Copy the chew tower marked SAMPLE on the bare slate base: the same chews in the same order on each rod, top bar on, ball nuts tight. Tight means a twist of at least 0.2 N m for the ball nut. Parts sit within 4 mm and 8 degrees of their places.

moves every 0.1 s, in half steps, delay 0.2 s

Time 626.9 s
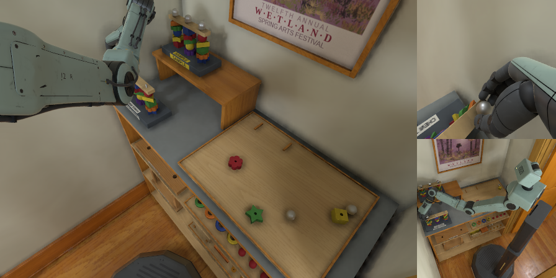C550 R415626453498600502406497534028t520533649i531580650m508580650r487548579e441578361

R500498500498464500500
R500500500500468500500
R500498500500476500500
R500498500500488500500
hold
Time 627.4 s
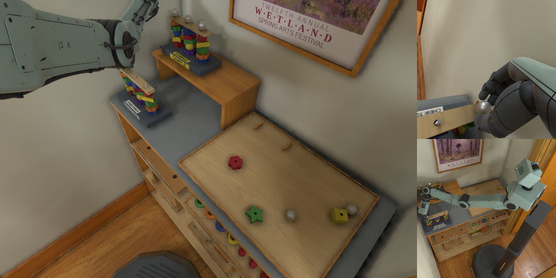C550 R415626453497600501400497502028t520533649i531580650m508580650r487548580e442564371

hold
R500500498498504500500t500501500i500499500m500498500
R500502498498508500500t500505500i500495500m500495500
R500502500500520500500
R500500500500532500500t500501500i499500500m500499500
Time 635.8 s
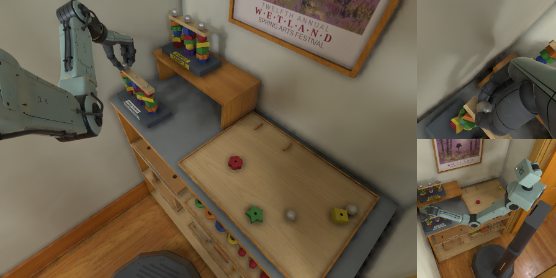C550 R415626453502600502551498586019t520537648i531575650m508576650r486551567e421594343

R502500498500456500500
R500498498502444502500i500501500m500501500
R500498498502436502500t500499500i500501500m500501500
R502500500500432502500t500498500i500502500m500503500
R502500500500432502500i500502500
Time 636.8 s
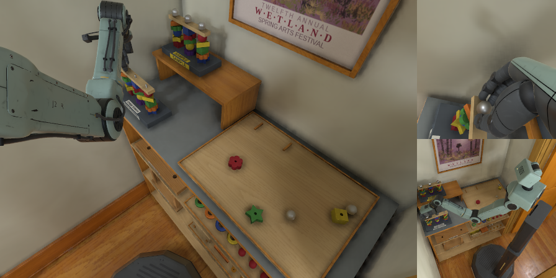C550 R415627453500600502454498589027t520534648i531579650m508580650r487551570e436594346

R502498502500434502500r500499506
R500498500500442502500r500499505
R500498500500446502500r500499503
R500498500498446500500
R500498500498452500500
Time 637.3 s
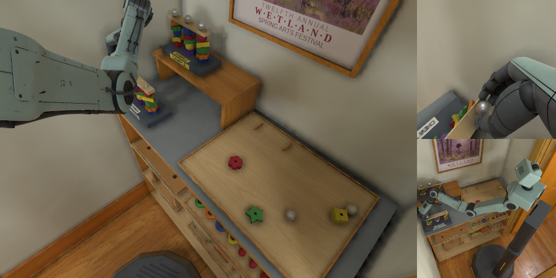C550 R415626453498600502413497549027t520533648i531580650m508580650r487549579e441584357

R500498502500460500500
R500500502500466500500
R500498500500470500500
R500498498500480500500
R500498500
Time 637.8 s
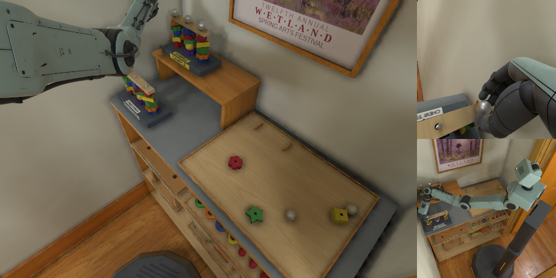C550 R415627453498600500400498505027t520533648i531580650m508580650r487548580e442563372

hold
hold
R500500500500504500500t500501500i500498500m500498500
R500502500498508500500t500504500i500495500m500495500
R500502498498520500500
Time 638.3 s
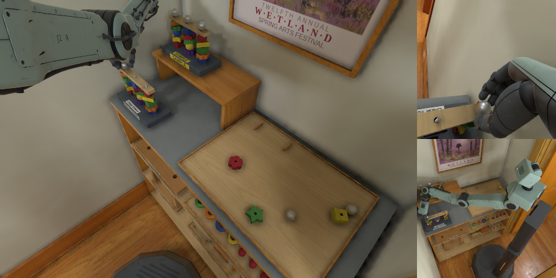C550 R415626453498600500400498499027t520533648i531580650m508580650r487548580e442560373

R500500500500532500500t500499500i500499500m500499500
R500500498500538500500t500505499i499498499m500498499r500500499
R500500498502546500500t501513496i499495498m500495497r500500496
R500500498502552500500t502518494i499492497m500492496
R500500498500554500500t502516495r500500496
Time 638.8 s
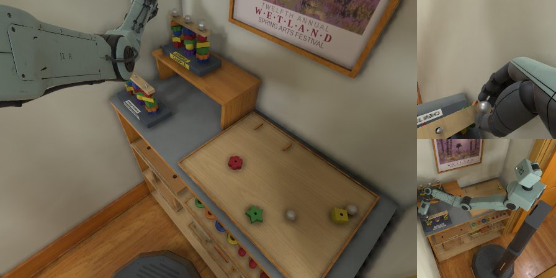C550 R415626453498600500403498526021t519536648i531576650m508576650r487548579e442577363

R498500498500558500500t503516496i499491498m500491497r500500497
R498498498500564500500r500500497
R498500498502570500500i498492498r500501497
R498500498502570500500r500501497
R498500500500568498500t502513496i498493498m500493497r500501497
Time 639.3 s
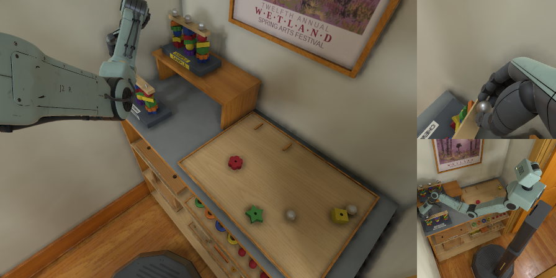C550 R415626453498600501433498574018t519538648i531575650m508575649r487549573e437592348

R498500500500568498500t502511497i499493498r500501497
R498500500500568498500t502511497i499494498m499494498r500501497
R498500500500568498500t502510497r500501498
R498500500500568498500r500501498
R500500500500566498500m500495498
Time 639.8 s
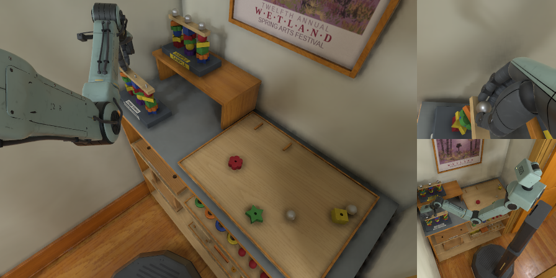C550 R415626453499600502493498600019t519538648i531575650m508575650r487550568e430598340

R500500500498564498500t502511497m500494498
R500500500498560498500t502513496i499493498m500494497
R500500500500538498500
hold
Rt502514496m500493498
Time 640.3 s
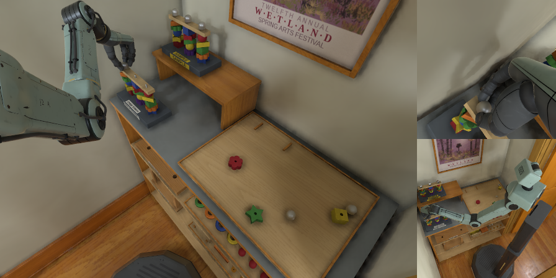C550 R415627453500600502547498588018t519537648i531575650m507575649r487551567e423595342

Rt503515496i498492498
hold
Rt502515496m500493497
Rt502514496m500494497
Rt502513497i499493498
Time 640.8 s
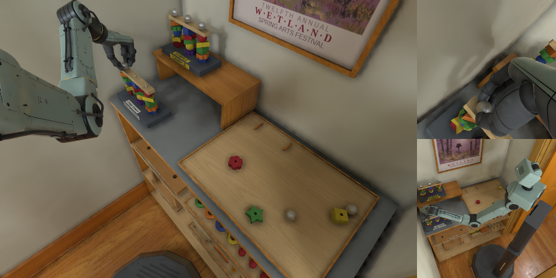C550 R415627453501600502551497586018t520537648i531575650m508575649r487551567e422595343

Rt501511497i499494498m500495498
R500500498500498500500t501505499i500497499m500498499
R500498498500494500500t500500499i499500500m500500501
R500498500498480500500t500499500i500501500m500501500
R500500500500462500500
R502500498500448500500t500499500i500501500m500501499
R502498498500438500500t500499500i500502500m500502500
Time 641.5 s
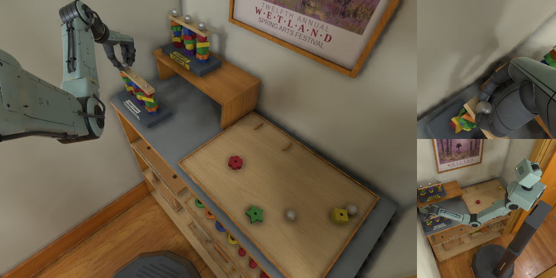C550 R415626453501600502537498593022t520535648i531576650m508576650r487551567e424596342

R502500500500434502500t500498500i500502500m500502500
R502500500500432502500t500499500
R502500500500432502500i500501500m500501500r500499503
R502498500500432502500t500499500r500498506
R502498500500432502500r500499506
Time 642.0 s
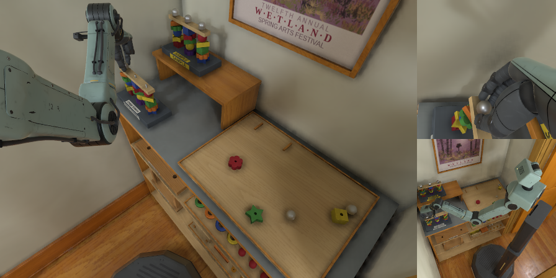C550 R415627453500600502476498597026t520534648i531579650m508579650r487551567e432597342

R502500500500430502500r500499507
R500500502500428502500m501501500r500499506
R500500502500430502500r500499505
R502498500498438502500
R502498500498446502500r500500502
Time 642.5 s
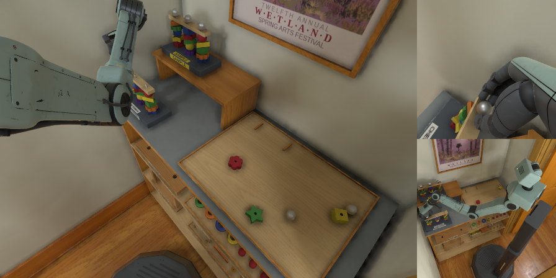C550 R415627453499600502421498561027t520533648i531579650m508580650r487549578e439587353

R500498500500448502500
R500498500500450502500
R500498500498458500500
R500500502498466500500t500499501
R500500502500468500500
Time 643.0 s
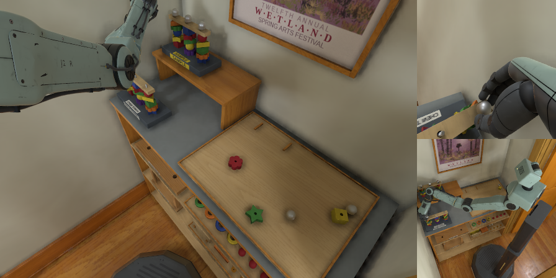C550 R415626453498600501401497517027t520533648i531579650m509580650r487549580e442571367

R500498500500476500500
hold
hold
R500500498500500500500
hold
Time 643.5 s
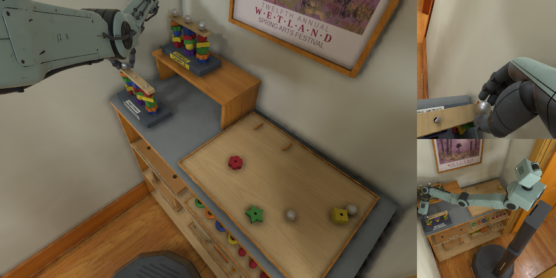C550 R415626453497600500400497500028t520532649i531579650m509580650r487549580e442560373

R500500500500502500500t500505500i500496500m500497500
R500500500500504500500t500506500i500495500m500495500
R500500500500512500500
R500500500500526500500t500505498i500499499m499499499r500500499
R500500498500536500500t501509497i499498498m499498498r500500496
R500500498500542500500i499498499
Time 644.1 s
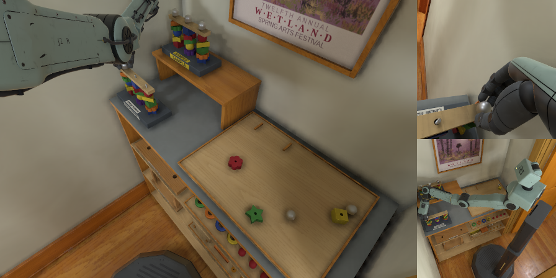C550 R415626453497600500400497504021t520536649i531575650m509577650r487549580e442563372

R498500500500548500500t502510498i499496499m500496499r500500496
R498498500500552500500t502515496i499492498m500493498r500500497
R498498498502552500500t502517495i499491498r500500497
R498500500502558500500t502517495m500492497r500501497
R498500500500566500500t502516495r500501497
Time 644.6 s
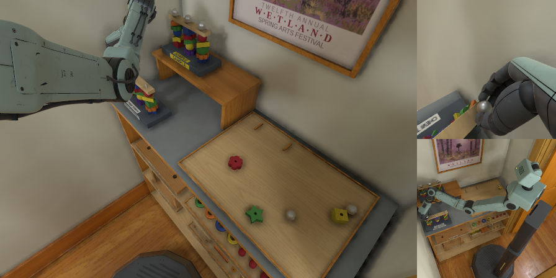C550 R415627453498600500411498545019t519538648i531575649m508576649r487549575e441582359

R498498500500572500500t502515496i499493498m500494498r500501497
R498500500500572498500t502513496i499494498r500501497
R498500500500568498500m500495498r500501497
R498500500500566498500t502511497i499495498r500501498
R498500500500568498500m500496498r500501499
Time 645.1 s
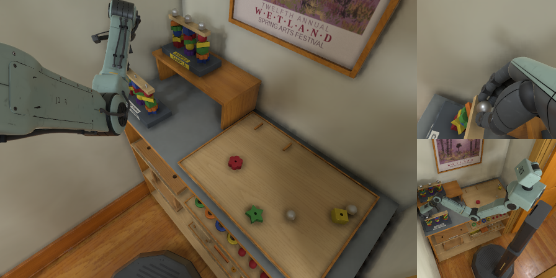C550 R415627453498600502460498592018t519538648i531574650m508576649r487550569e434596343

R500500500500568498500i499495499
R500500500500568498500t502512497m499495499
R498500500500566498500t502513496i499494498m499494498
R498500500498562498500
R500500500498552498500t502511497m500495498
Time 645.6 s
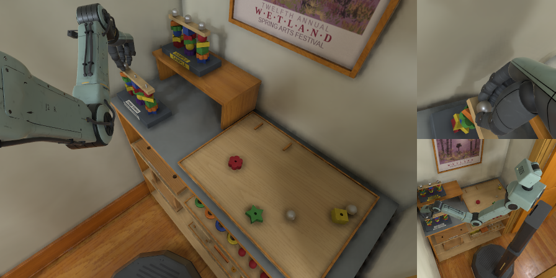C550 R415627453500600503524497597019t519538648i531575650m508576649r487551568e425597340

R500498500498528498500t502512497
hold
R502498500t502514496i498493498m500494498
hold
hold
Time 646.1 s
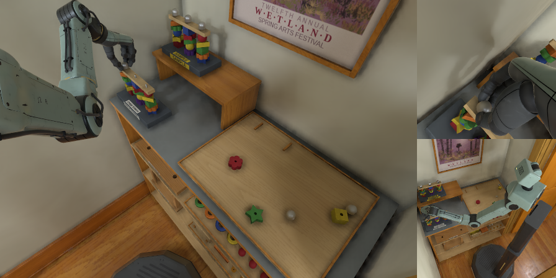C550 R415627453501600502552498586018t519538648i531575649m508576649r487551568e422595343

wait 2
Rt502513496
hold
R500498500500498500500t501506498i499496499m500497499
R502498498500496500500t499500500i500500501m500501500
R502498498500484500500t500499500i500501500
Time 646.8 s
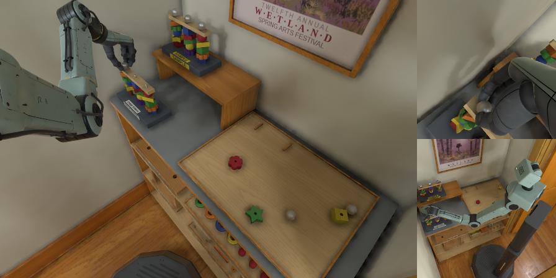C550 R415627453501600502551498586018t519538648i531575649m508576649r487551568e422595343

R502498498500466500500m500501500
R502498498500450500500i500501499m500501500
R500500498500438502500t500499500i500501500m500502500
R502502500500434502500t500498500i500502500m500502500
R502500500502432502500
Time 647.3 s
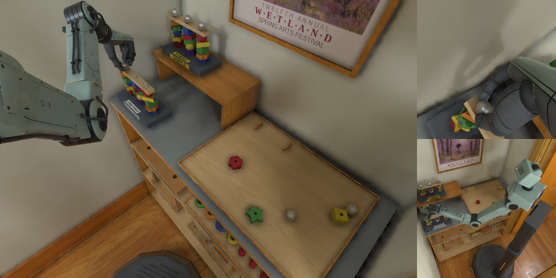C550 R415626453501600502529498596022t520536649i531577650m508577649r487551568e425597341

R500500500500430502500t500499500
R500500500500432502500t500499500r500498505
R502500500500432502500t500499500r500497508
R502500500500430502500r500497508
R502498500500428502500t500499500r500499506
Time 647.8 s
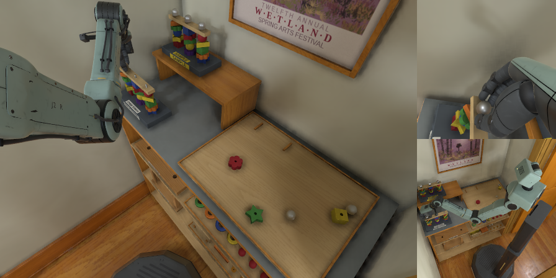C550 R415626453500600502466498594026t519534649i531579650m508579649r487551569e434596343

R500500500500428502500r500500504
R500500500500436502500m500501500
R500498500498444502500i500501500
R500498500498448502500r500500501
R500498502500450502500
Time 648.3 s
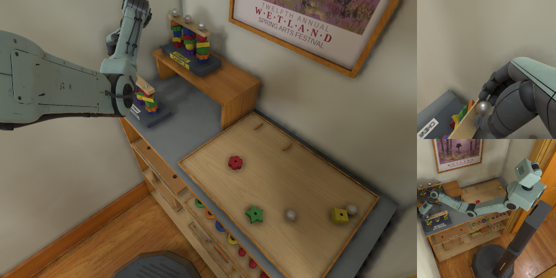C550 R415627453498600502415498553027t519533649i531579650m508579649r487548579e440585355

R500500500500458500500
R500500500500464500500
R500498500498466500500
R500496500498472500500
R500498500500486500500
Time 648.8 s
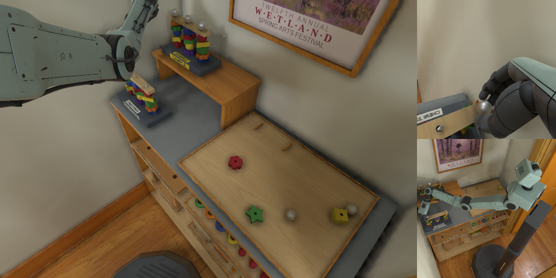C550 R415627453497600500400497509028t519533649i531580650m508580649r487548580e442564371

R500500500
hold
hold
R500500500500504500500t500502500i500498500m500498500
R500502500500508500500t500505500i500496500m500496500
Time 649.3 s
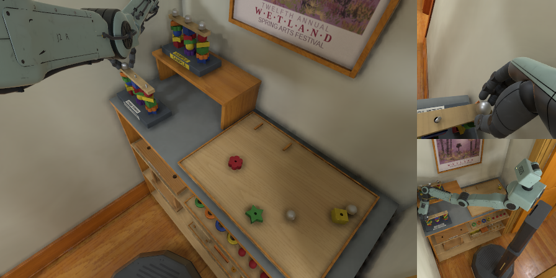C550 R415626453497600500400497499028t519533649i531580650m508580649r487548580e442560373

R500502500500520500500i500496500m500496500
R500500500500530500500t500501500i500499500m500499500
R500500498500538500500t501504499i500499500m500499500r500500499
R500500498500548500500t502511497i499496499m500496498r500500497
R498500498500552500500t502518495i499492498m500493497r500500496
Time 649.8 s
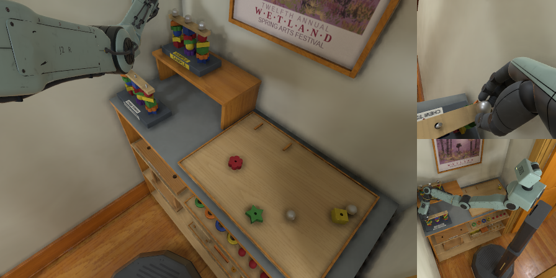C550 R415627453498600500402498517022t519536649i531577650m508577650r487548580e442572366

R498500498502554500500t502516495m500493497
R498500498502556500500t502517495i499491497m500491497r500500497
R496500500500564500500r500500497
R496500500500570500500r500500497
R498498500500572500500r500501497
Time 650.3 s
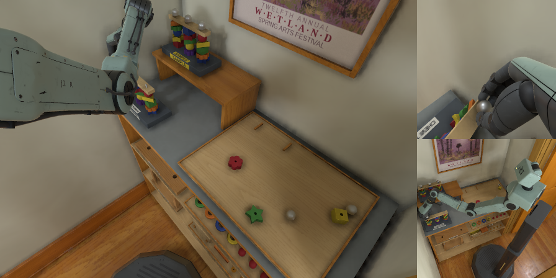C550 R415627453498600501423497564018t519539648i531575649m508576649r487548575e439589351

R498500500500570498500t503516495m499492497r500501497
R498500500502568498500
R498498500502568498500t503515496i498493498r500501497
R498500500500568498500m500493497
R498500502500566498500r500501498
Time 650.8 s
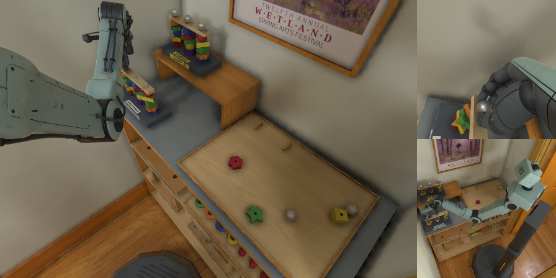C550 R415627453499600503480497598018t519539648i531575649m508575649r487549570e431598341

R498500500500566498500t502514496r500502499
R498500500500566498500
R500500502500560498500
R500498502500538498500
hold
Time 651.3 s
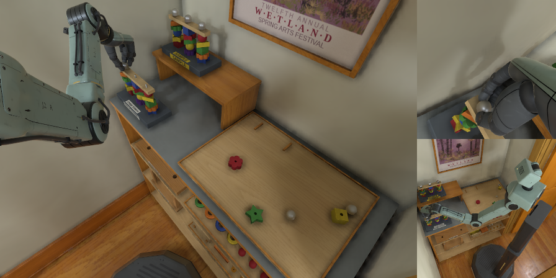C550 R415627453500600503542497591018t519538648i530576650m508575649r487552568e423596342

Rt502511497i499493498m500495498
Rt502509498i499495499m500496499
hold
hold
hold
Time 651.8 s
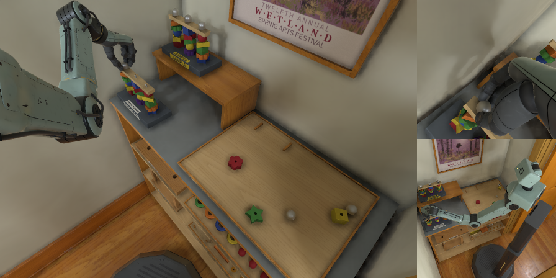C550 R415627453501600503551497586019t519538648i530576650m508575649r487552568e422595343

Rt501508498
Rt501506498i500497499m500497499
R500500500500498500500t500502500i500499500m500499500
R500498500500492500500t501500500i500501500m500501500
R500498500500474500500t500499500
R500500500500456500500i500501500m500501500
R502500498500444500500t500499500i500501500m500501500
R502500498500436502500t500498500i500503500m500503500
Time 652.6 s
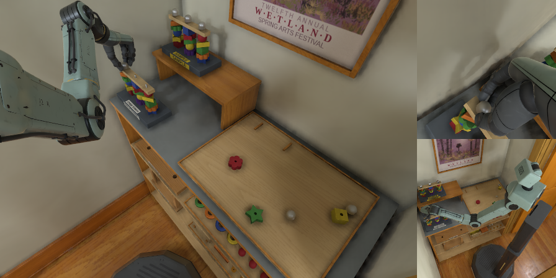C550 R415626453501600503534497594023t520535649i531577650m508577650r487552568e424596341

R502500500500432502500i500502500
R502502500500432502500r500500501
R502502500500432502500t500499500r500498505
R502500500500432502500r500497508
R502498500500432502500r500497508
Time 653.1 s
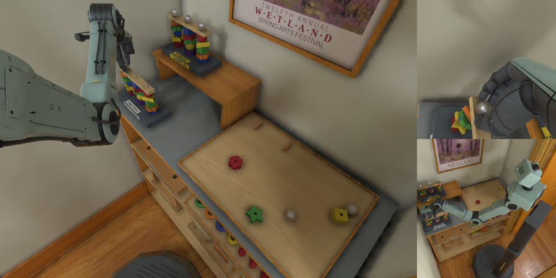C550 R415627453500600503471497596027t520534649i531579650m508580650r487551569e433597342

R502500500500430502500r500499506
R502500500498428502500r500500504
R500500500498432502500
R500500500500440502500
R500500500500446502500
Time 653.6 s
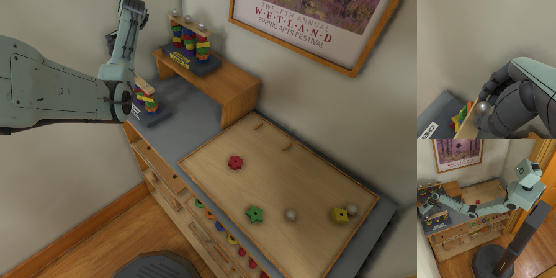C550 R415627453498600502419498558027t520533649i531579650m508580650r487549579e440586354

R502498500498448500500
R500498500498452500500
R500498500500460500500
R500498500500466500500
R500498500500470500500
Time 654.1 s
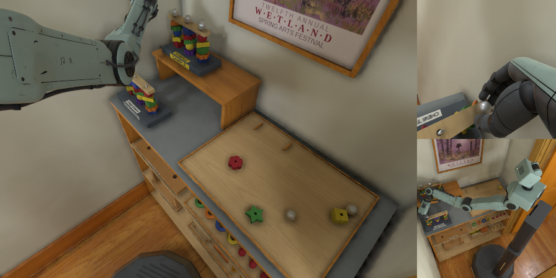C550 R415627453497600501401497514027t520533649i531579650m508580650r487549579e442570368

R500498500500480500500
hold
hold
hold
R500500500500504500500t500503500i500497500m500497500
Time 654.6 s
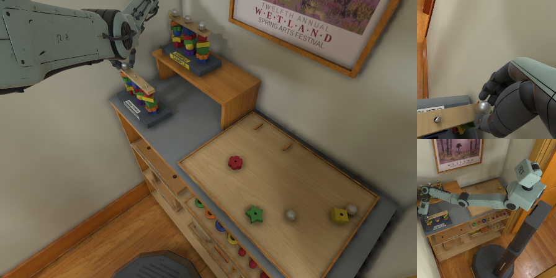C550 R415626453497600500400497499027t520533649i531579650m508580650r487549579e442560373

R500502500500508500500t500505500i500495500m500495500
R500502500500520500500
R500500500500532500500t500504499i500499499m500499499
R500500498500538500500t501510497i499497498m500497498r500500497
R500500498500546500500t502515495i499494498m500495497
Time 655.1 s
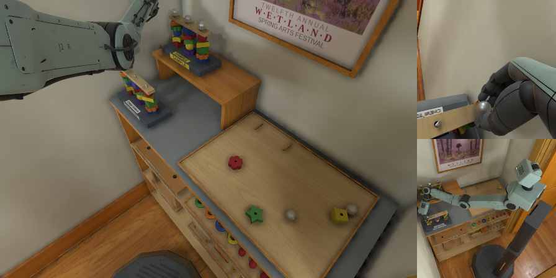C550 R415627453498600500401498510021t519536649i531576650m508576650r487549579e442565370

R498500498500552500500t502516495i499493498m500494497r500500496
R498498498500552500500i499492498m500493497r500500497
R498498500500554500500t503516495i499491497r500500497
R498498500502562500500m500492498r500500497
R498498498502570500500i498492498r500501497
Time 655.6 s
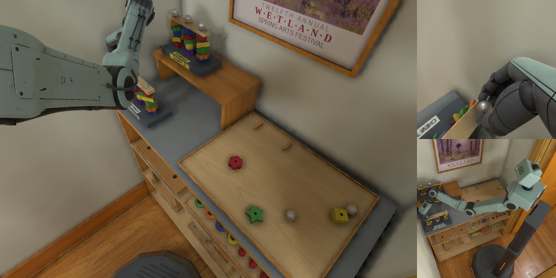C550 R415627453498600501419498558018t519538648i531575649m508576649r487549574e440586354

R498498498500572500500
R498498500500570500500r500501497
R498498500500568498500
R498498500500568498500t503515496r500501497
R498500500500568498500
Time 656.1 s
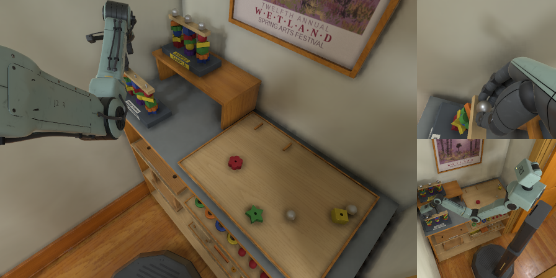C550 R415627453498600502473498596018t519538648i531575650m508575649r487550570e433597342

R498500500500568498500t502514496i499492498m499494497r500501498
R498500500500568498500t502513496i499493498m499495498
R498500502500564498500t502512497
R498498502498560498500m500495498
R500498500498540498500
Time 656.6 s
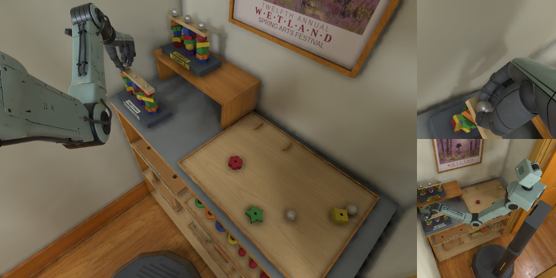C550 R415627453499600503530497595018t519538648i531575650m507575649r487551567e426597340

hold
hold
R500498500500500498500
hold
hold
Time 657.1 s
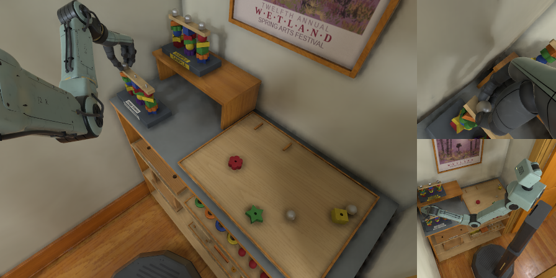C550 R415627453501600502551497586018t519538648i531575650m508575649r487551567e422595343

Rt502511497i499494498m500496498
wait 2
R502498500500498500500t502508498i499496499m500497499
R502498500500492500500t500502500i500499500m500499500
R500498500500474500500t500499500i500501500m500501500
R500498500500456500500
R502500498500444500500i500501500m500501500
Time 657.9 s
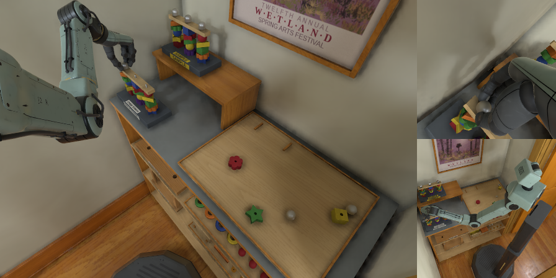C550 R415627453501600502549497587019t520537649i531576650m508576649r487551567e422595343

R502500498500436502500t500499500i500501500m500501500
R502500500500432502500t500498500i500502500m500503500
R502502500500432502500i500502500
R502502500500432502500i500501500m500501500
R502500500500432502500t500499500r500498505
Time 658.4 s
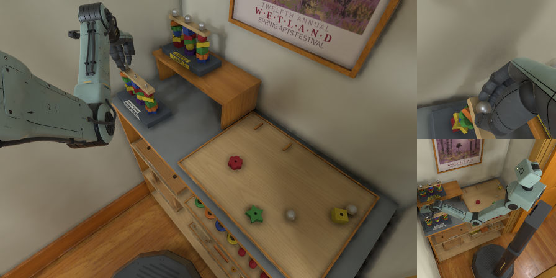C550 R415626453500600502491498600025t520535649i531578650m508579649r487551567e431597341

R502500500500432502500t500499500r500498506
R502500500500430502500i500501500r500499506
R502500500498428502500t500499500m501501500r500499507
R500500500498432502500r500499506
R500500500500442502500r500499505
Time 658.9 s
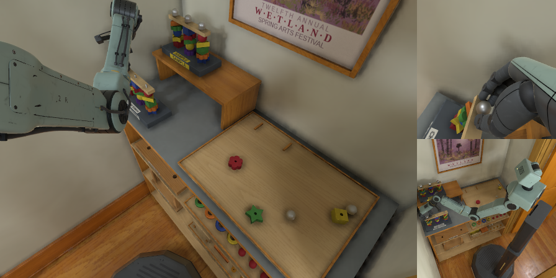C550 R415626453499600503437497577027t520533649i531579650m508579649r487549573e437592348

R500500500500448502500
R500500500498448500500
R500498500498452500500
R500498500500460500500
R500500500500466500500
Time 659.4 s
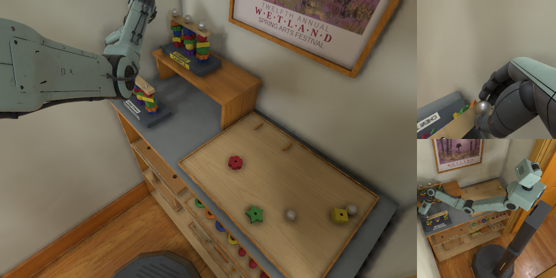C550 R415627453498600501404498526028t519533649i531580650m509580649r487548579e442573365

R500500500500470500500
R500498500500480500500
R500498498498492500500
hold
R500498500500500500500
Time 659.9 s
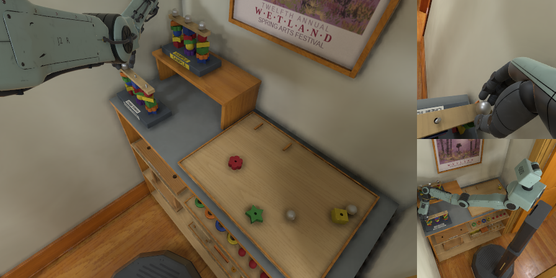C550 R415627453497600500400497500028t519533649i531580650m508580649r487548579e442560373

Rt500501500
R500500500500502500500t500504500i500496500m500497500
R502502500500506500500t500505500i500495500m500496500
R502502500500516500500m500496500
R500500500500528500500t500501500i499500500m500501500
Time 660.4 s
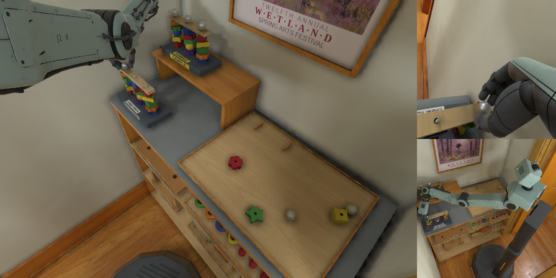C550 R415626453497600500400497500025t520535649i531578650m508579649r487548579e442560373

R500500500500536500500t501508498i499497499m499498499r500500498
R500500498500544500500t502515496i499494498m499494498r500500496
R498500498502550500500t502518494i499492497m499492497
R498500498502552500500t502518494i499490497m500492497r500500496
R498500500500554500500r500500497
